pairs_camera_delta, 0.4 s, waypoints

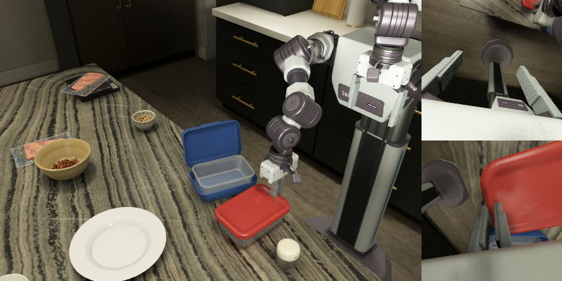R 194 164 1146, 1 82 57, -79 36 -50, 11. L 399 -72 951, 1 82 57, -61 -45 65, 104. Camera 879, -1 -82 -57

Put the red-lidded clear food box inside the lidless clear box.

R: position x=-2 y=-35 z=-18 rotation rx=+0.2 ry=+1.1 rz=+1.9 grip=-11 | L: position x=+0 y=+0 z=+0 rotation rx=-0.1 ry=+0.0 rz=+0.0
